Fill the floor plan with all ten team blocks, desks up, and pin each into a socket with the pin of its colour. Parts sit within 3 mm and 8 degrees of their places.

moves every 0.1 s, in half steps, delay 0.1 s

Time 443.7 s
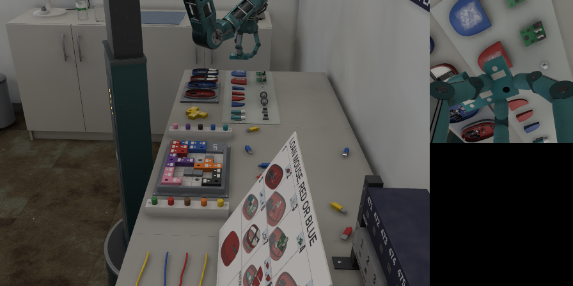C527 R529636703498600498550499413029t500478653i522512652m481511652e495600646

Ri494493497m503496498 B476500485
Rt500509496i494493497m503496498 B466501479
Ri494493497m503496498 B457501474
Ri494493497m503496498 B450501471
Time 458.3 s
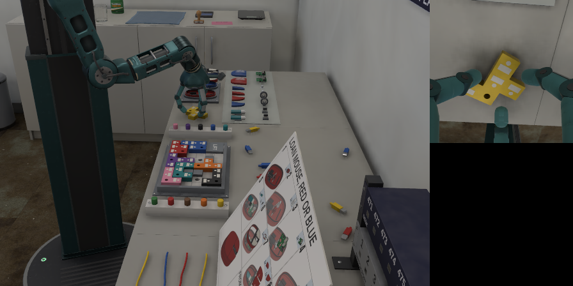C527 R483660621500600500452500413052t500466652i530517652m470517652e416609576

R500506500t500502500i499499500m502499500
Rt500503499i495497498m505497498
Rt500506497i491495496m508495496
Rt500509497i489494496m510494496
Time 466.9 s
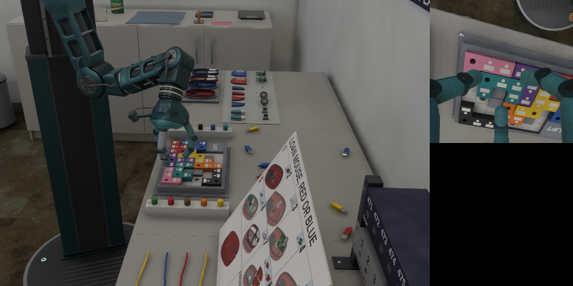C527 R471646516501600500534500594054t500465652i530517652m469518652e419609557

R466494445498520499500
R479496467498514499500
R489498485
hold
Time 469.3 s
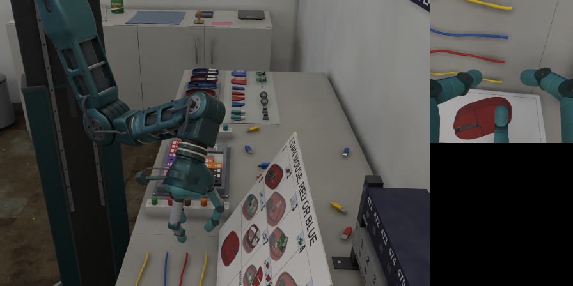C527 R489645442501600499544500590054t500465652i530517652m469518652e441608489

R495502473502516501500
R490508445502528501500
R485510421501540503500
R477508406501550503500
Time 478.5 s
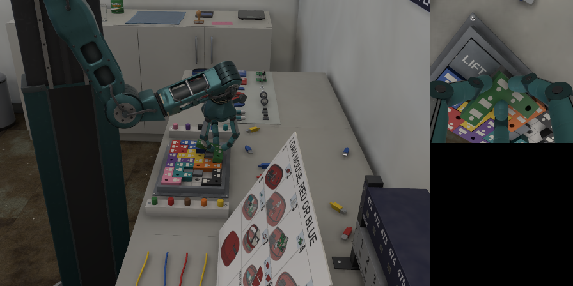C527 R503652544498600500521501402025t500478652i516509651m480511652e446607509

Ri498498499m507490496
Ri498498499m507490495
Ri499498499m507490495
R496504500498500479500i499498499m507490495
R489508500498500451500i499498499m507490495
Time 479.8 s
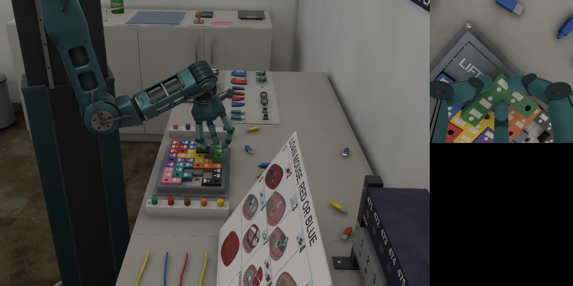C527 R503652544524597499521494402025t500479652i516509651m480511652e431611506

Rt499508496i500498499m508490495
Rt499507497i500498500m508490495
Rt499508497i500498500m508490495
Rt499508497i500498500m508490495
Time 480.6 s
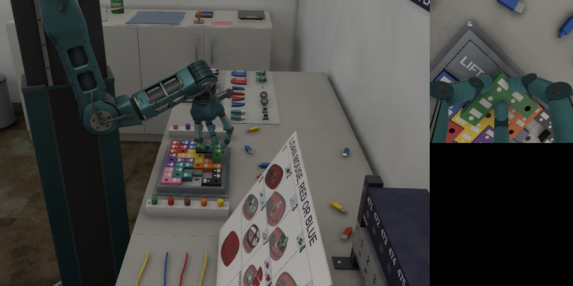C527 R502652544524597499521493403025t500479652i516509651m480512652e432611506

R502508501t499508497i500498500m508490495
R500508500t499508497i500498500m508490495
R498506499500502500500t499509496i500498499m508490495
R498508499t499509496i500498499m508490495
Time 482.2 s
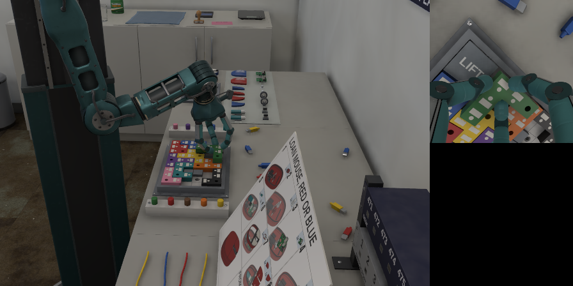C527 R502653544524597497522492403025t500479652i516509651m480512652e432611506

Ri501499501m507491496
Ri501499501m507491496
Ri501499500m507491496
Rt499506497i502500500m505493497
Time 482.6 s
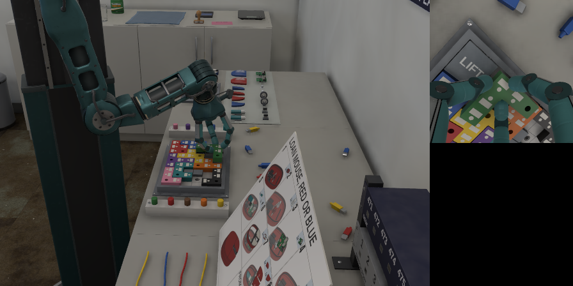C527 R502652544524597497522492403026t500479652i516509651m480512652e432611506

R502500501i502500500m505493497
Ri502500501m505493497
Ri501500500m507492496
Rt500503499i498499499m505495498
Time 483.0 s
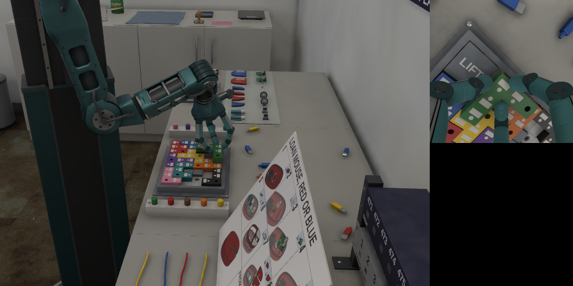C527 R503653544524597497522492403027t500479651i517510651m480512652e433611506

Rt500502499i498499499m505496498
Rm505496498
R500500500500498500500m505496498
R502502501499496502500m504496498
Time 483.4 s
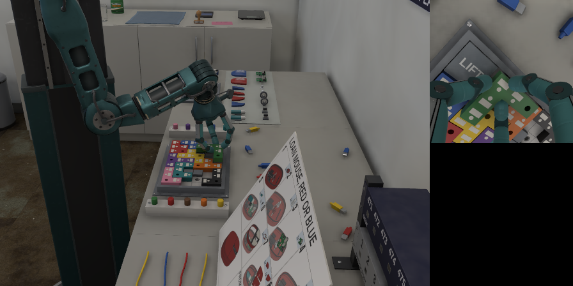C527 R503653544524597497522492403026t500478652i516509651m480512652e433611506

R502506501m504496498
R500508500m504496498
R498508499m504496498
R498508499500502500500m504496498
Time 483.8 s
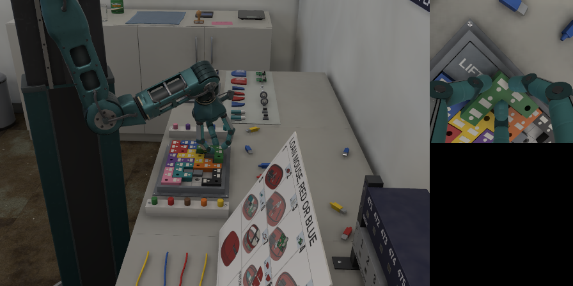C527 R503654544523597497524492403026t500478652i516509651m480512652e433611507

R498508499i501500500m504495498
R500510500m504496498
Rt500505499i499499499m504495498
R500500500m505495498
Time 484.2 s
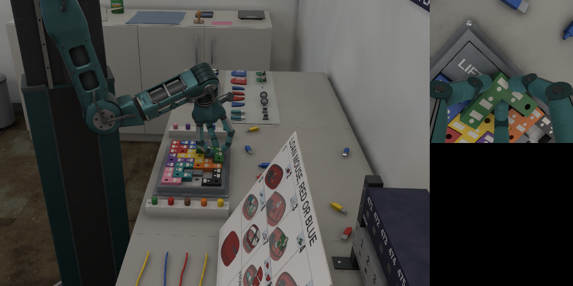C527 R503655544523597497523492403026t500478651i516509650m480511651e433611506

Rt500506498i498499499m505494497
Ri497499499m506494497
R500500500m506494497
Rm507494497
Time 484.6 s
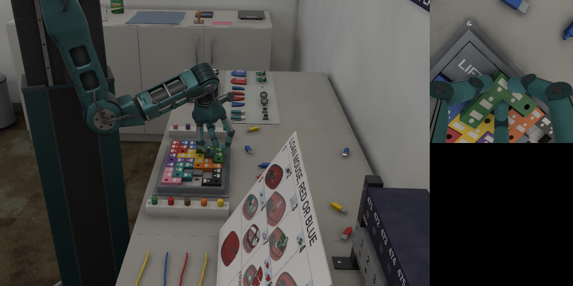C527 R503655544523597497523492403025t500479652i515509650m480512652e433611506

Rm507494497
R500498500t500502499i503501501m504496498
R500492500m504496498
R500486500m504496498
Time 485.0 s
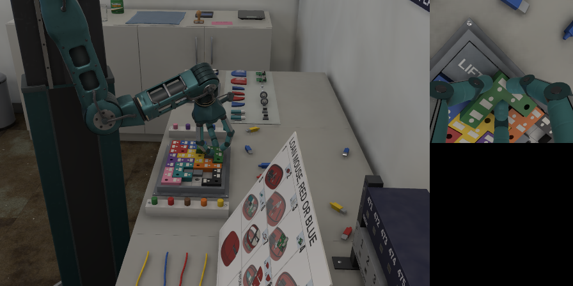C527 R503655544523597497523492403024t500479652i514508649m480512652e433611506

R500482500t500503499m504496498
R500482500m504496498
Rm504496498
Rm504496498
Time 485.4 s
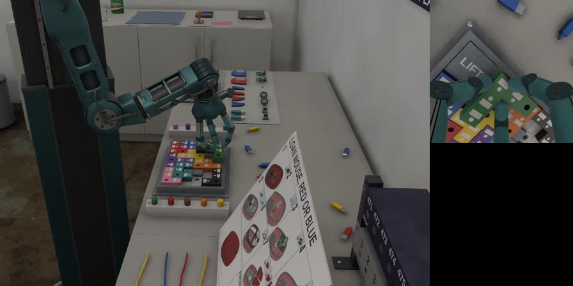C527 R503651544523597497523492403026t500478652i516509650m480512652e434611507

R500500500m504496498
Rm504496498
R500500500496500498500m504496498
R499502502488500497500m504496498
R498504504479500493500m504496498
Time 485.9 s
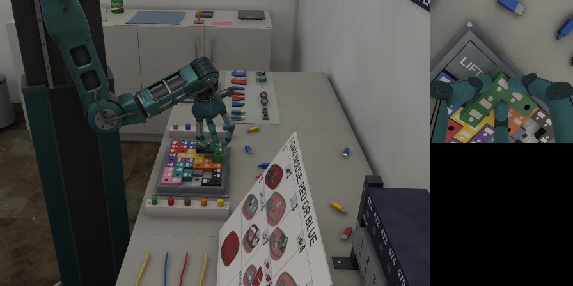C527 R503651544523597496523491403026t500478652i516509650m480512652e434611507

R498506505475500491500m504496498
R498504505480502491500m504496498
R499502502487500494500m504496498
R498500499m504496498
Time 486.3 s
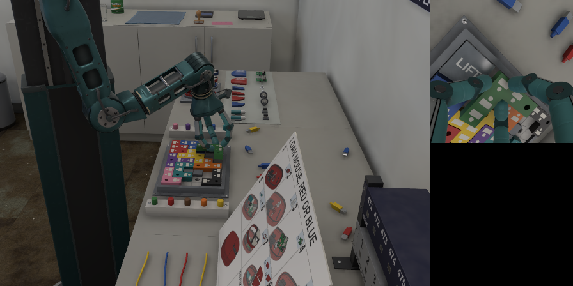C527 R503652544529594481521474406026t500478652i516509650m480512652e433611509

R498500499500500500500m504496498
R500500500m504496498
Rm504496498
R500504500m504496498
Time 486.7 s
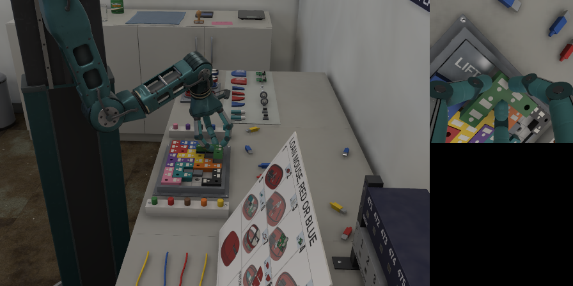C527 R502652544530593479521472406026t500478652i516509650m480512652e433611509

R497508501m504496498
R498508499m504496498
R500504500m504496498
R501502503m504496498
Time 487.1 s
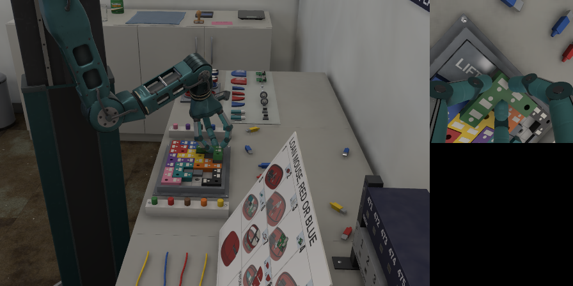C527 R502653544530593479521472406026t500478652i516509650m480512652e433611509

R500500504502500501500m504496498
R499502502506500501500m504496498
R499502497513500499500m504496498
R498502495516500498500m504496498
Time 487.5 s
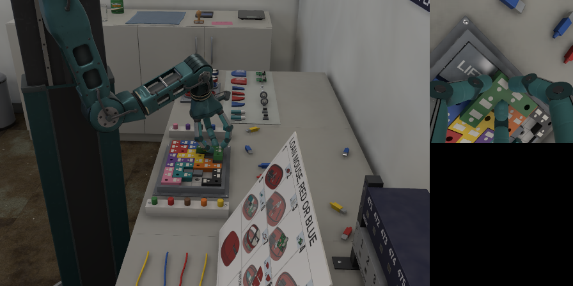C527 R502654545529594481521474406026t500478652i516509650m480512652e433611509

R501502494514500498500m504496498
R502502496509500500500m504496498
R500500500m504496498
Rm504496498
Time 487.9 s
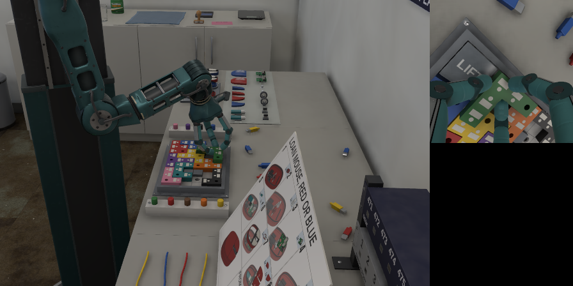C527 R502654544530595491521484404026t500478652i516509650m480512652e430611506

Rm504496498
Rm504496498
R499500497503500499500m504496498
R500500496m504496498
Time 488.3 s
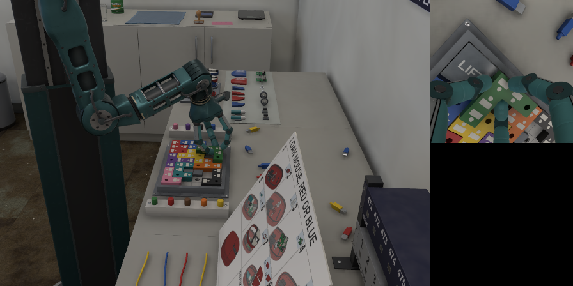C527 R502654544530595491521484404026t500478652i516509650m480512652e430611506

R502500496503500499500m504496498
Rm504496498
Rm504496498
Rm504496498
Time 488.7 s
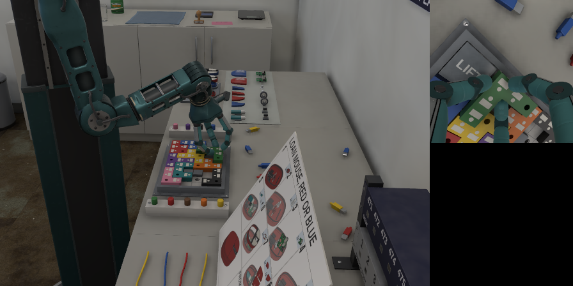C527 R502654544531595493521486403026t500478652i516509650m480512652e429611506

Rm504496498
R498502499502498501500m504496498
R498504499m504496498
R498504499m504496498
R500504500m504496498
R500504500m504496498
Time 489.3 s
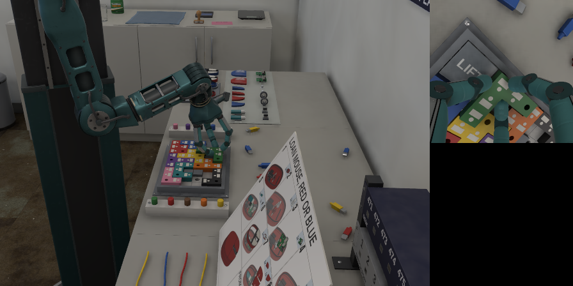C527 R502655544530595494522487403026t500478652i516509650m480512652e429612506

Rm504496498
R500502500502500501500m504496498
Rm504496498
Rm503496498
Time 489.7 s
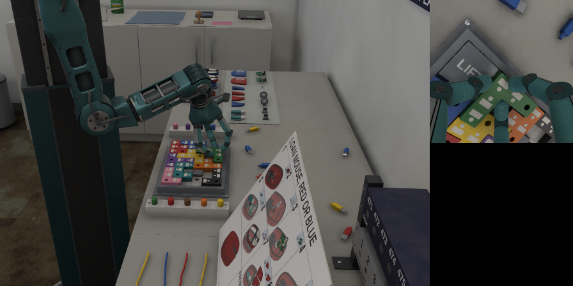C527 R502656544530595494522487403026t500478652i516509650m480512652e429612506

Rt500504499m504496498
Rt500503499m503497499
Rt500501500m501499500
Rt500499500m499500500
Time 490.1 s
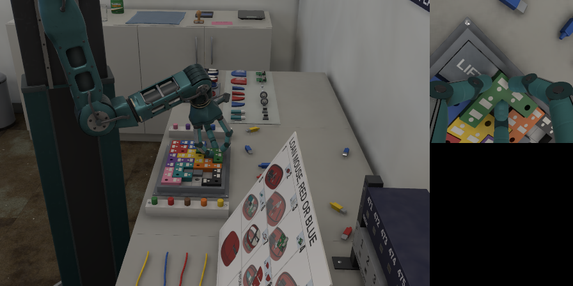C527 R502656544530595494522487403026t500478652i516509650m480512651e429612506

Rt500498500i502501500m499501500
Rt500498500m498501500
Rt500497500i503502500m497502500
hold
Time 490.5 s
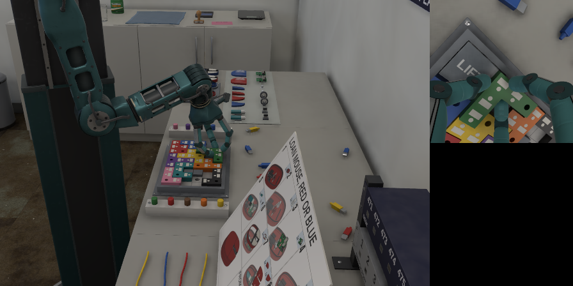C527 R502656544530595494522487403029t500476652i517510650m479512651e429612506

hold
R500498500t500498500m497502501
R500492500t500498500
R500484500499500502500t500499500m498501501
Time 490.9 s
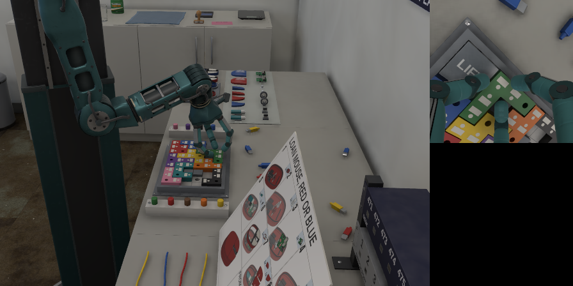C527 R502656544530595494522487403033t500474652i519511650m477513651e429612506

R502482501502500514500t500499500i502501501m501500500
R504482500506500525500i503502501
R505484498506500529500i504502502
R503486499505500528500m500500501
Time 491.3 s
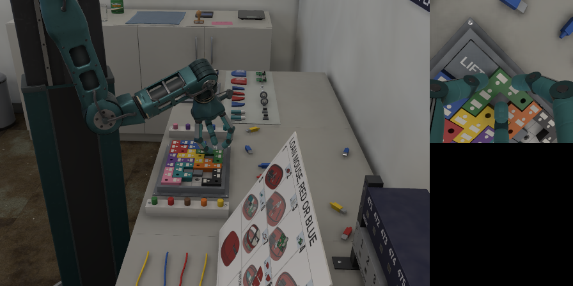C527 R502652544521598496523492403036t500473652i520512651m476514652e434611507

Ri502501501
R500496500500500504500t500499501
hold
Ri501501500
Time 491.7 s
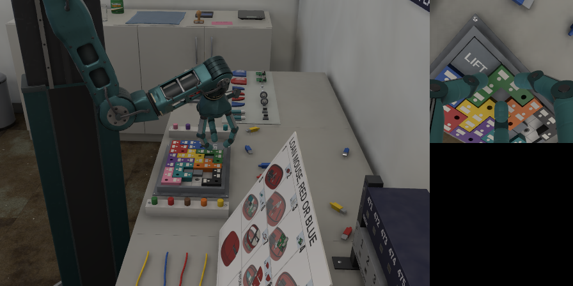C527 R502650544508600498524497403038t500472652i523513652m476514653e441609508

Rt500497500i504502500m497502500
R504496500501498498500t500492500i508505501m492504500
R514490498499494493500t500492500
R537486497497484481500i506503500
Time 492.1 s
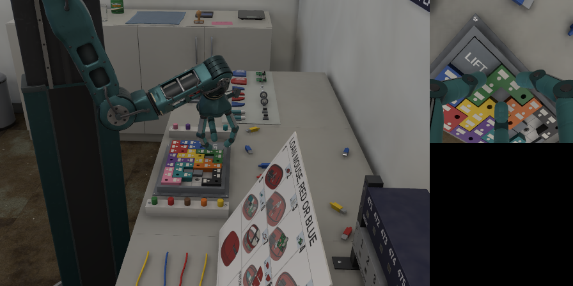C527 R503650544508600499524497403045t500469653i526515652m474515653e441609508

R560488494497472468500
R587490493493458453500
R603492490489446442500
R606490489483438440500
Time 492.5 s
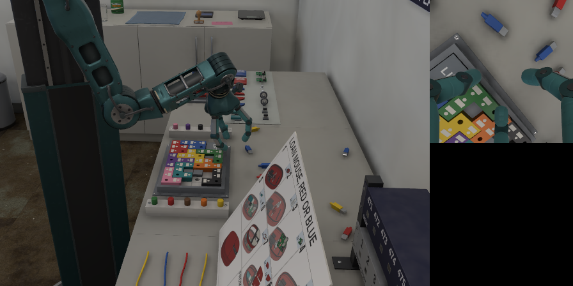C527 R516647543531595500542486410057t500463653i532518652m468518653e444608509

R601488491479434440500
R591486493474430442500
R578486493468428444500
R566486495467426448500
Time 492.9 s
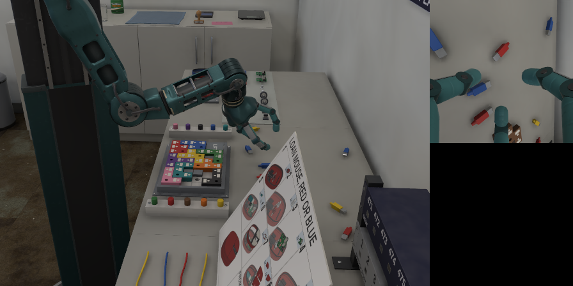C527 R539645541567574512565450442057t500463653i532519652m468518653e449606509

R553490493464426453500
R545490494461426456500
R534492493457426459500
R526496490455426464500
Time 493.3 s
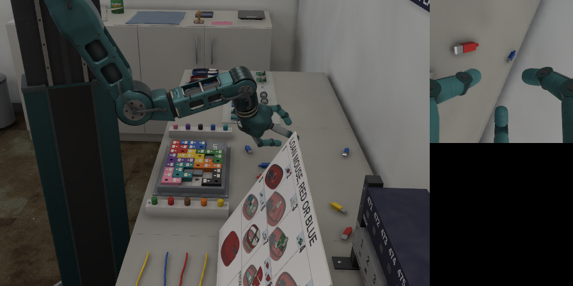C527 R552642540577553536558418497057t500463653i532519652m468518653e453605507

R521498483451424467500
R516500479450424471500
R511504470446426473500
R508506462445426477500
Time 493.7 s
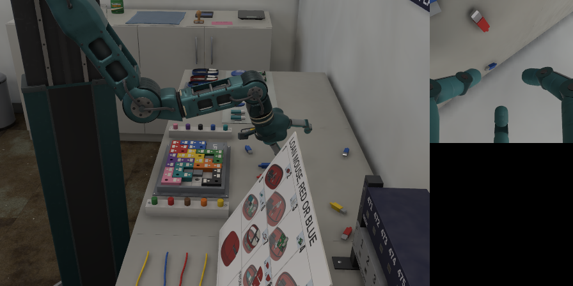C527 R556641537562552559521417551057t500463653i532519652m468518653e459602505

R505508456443428481500
R502510446440428486500
R500512436439430490500
R497512428437430493500
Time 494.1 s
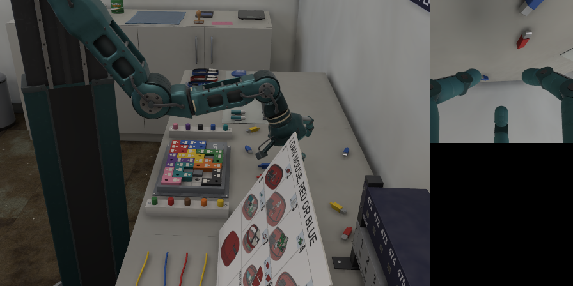C527 R557643527537571560473446580057t500463653i532519652m468518653e465598503

R496510421437430498500
R497508415436432502500
R496510412436434506500
R497512420444442508500
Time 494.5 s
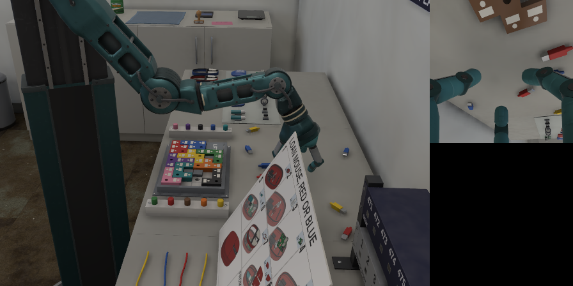C527 R556646510513593534431484570057t500463653i532519652m468518653e471594502

R499516434455456508500
R497522457471472506500
R498530479485484504500
R500534491493494501500
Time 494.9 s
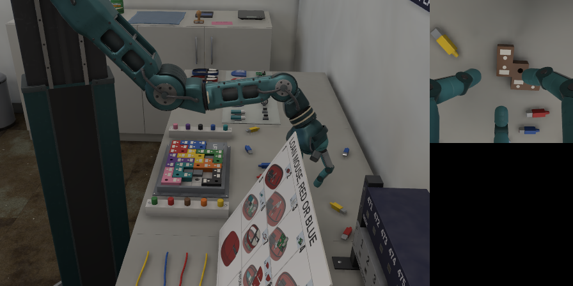C527 R556650495501600503411499545057t500463653i532519652m468518653e473592501

R499530497
R499522502
R499514502
R500506500
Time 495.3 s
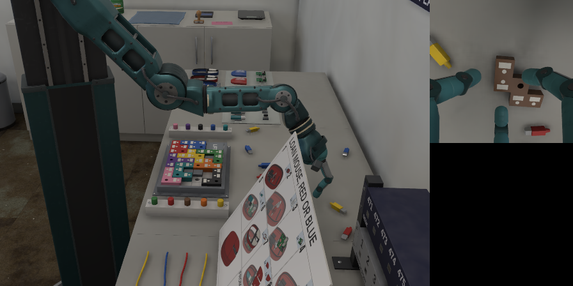C527 R555657493500600500410500543057t500463653i532519652m468518653e474592501

hold
hold
R500502500t500501500m501499500
R498514499t500507500i495497500m506496500
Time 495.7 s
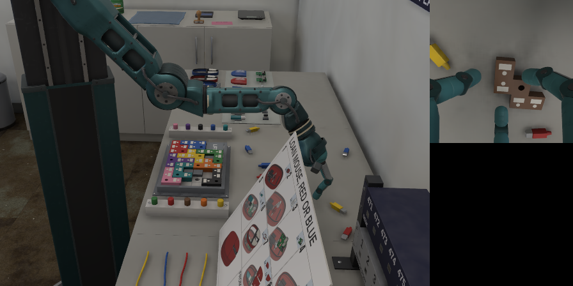C527 R555657493500600500410500543057t500463653i532519652m468518653e474592501

R496524498t500513500i490494500m511494500
R496520498t500513500i490494500m511493500
R498510499t500513500i490494500m512493500
R500504500t500506500i490494500m506497500
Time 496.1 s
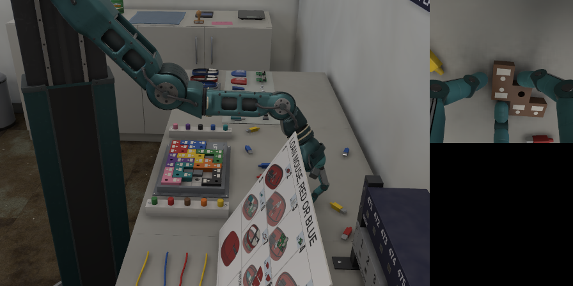C527 R555661493500600500410500543038t500474653i525514653m477514653e474591501

Rt500506500i500500499m501499499
Rt500503498i495497498m506497497
Rt500506496i492495495m511494494
Rt500508495i487493494m514492493
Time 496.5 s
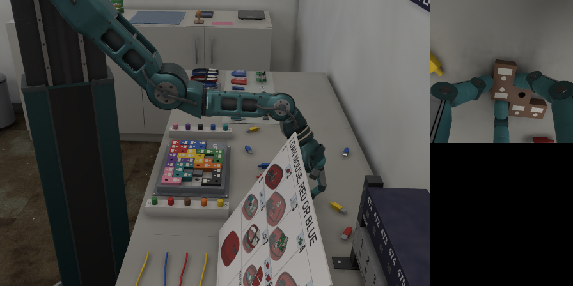C527 R555661493500600500410500543030t500480653i522513653m480512653e474591501

Rm513493494
Rt500507497
R500492500i489494495
R501484498m512494495
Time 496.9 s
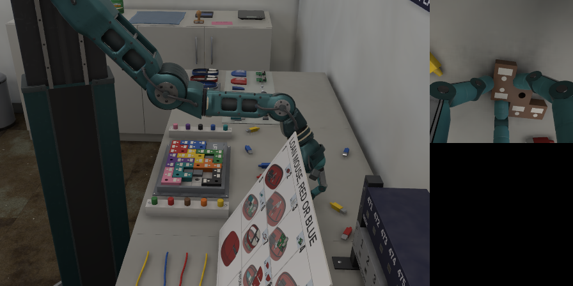C527 R555662493500600500410500543028t500481652i521512652m481511652e474591501

R501472498i488494495
R500462500
R497454501500502500500
R488452501499506502500
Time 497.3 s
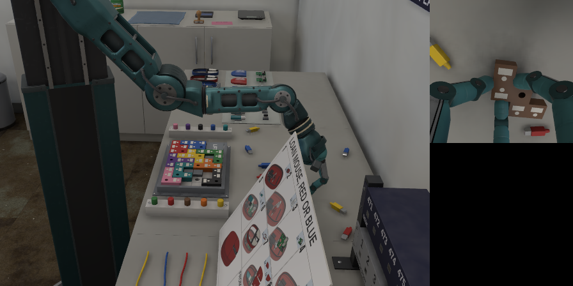C527 R555655493500600500410500543028t500481652i521512652m481511652e473592501

R470458499500518504500
R449468497501534507500
R422478493500554509500
R402486489499572506500
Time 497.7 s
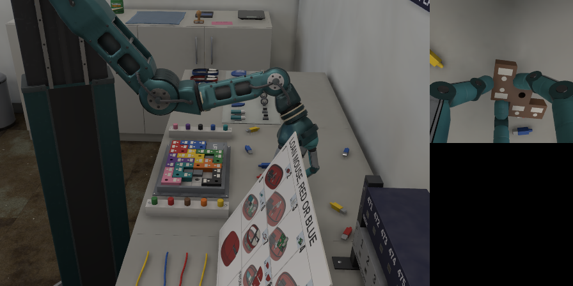C527 R547646493497600501420497560028t500481652i521512652m481511652e469595502

R394492483499582502500
R395494479498586499500
R405494477497582497500
R420494477497572497500
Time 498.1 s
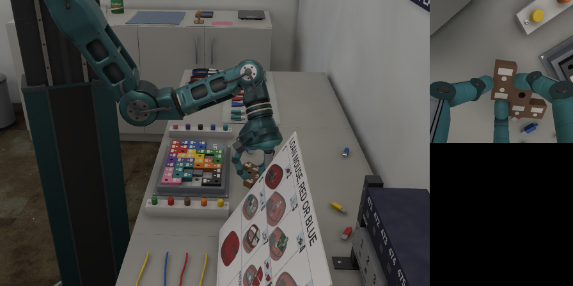C527 R524644489498600502468497595028t500481652i521512652m481511652e457603502

R444496483496552498500i488494495m512494495
R466498489496532498500i488494495m512495495
R483500494498516499500i488494495m512495495
Ri488494495m512495495
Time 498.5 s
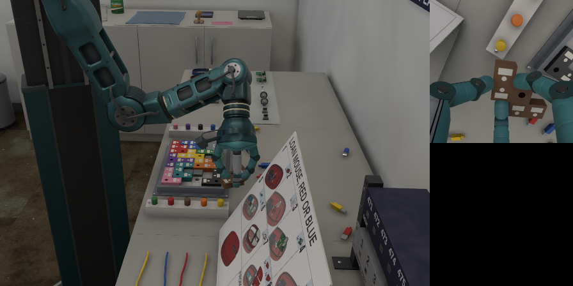C527 R513643485502600500502500600028t500481652i521512652m481511652e450606502

Ri487494495m512495495
Ri487494495m513495495
Ri487494495m513495495
Ri487494495m513495495 B493500499
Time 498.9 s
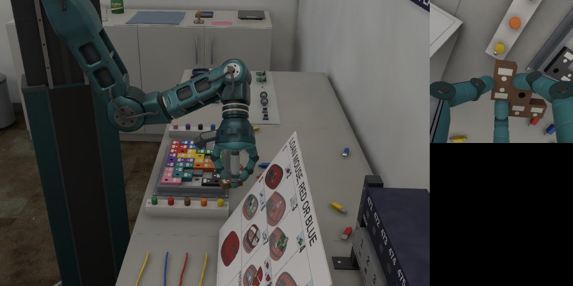C527 R513644485502600500503500600028t500481652i521512652m481511652e450606502

Ri487494495m513495495 B482500497
Ri487494495m513495495 B469500494
Ri487494495m513495495 B458500491
Ri487494494m513495494 B449501489
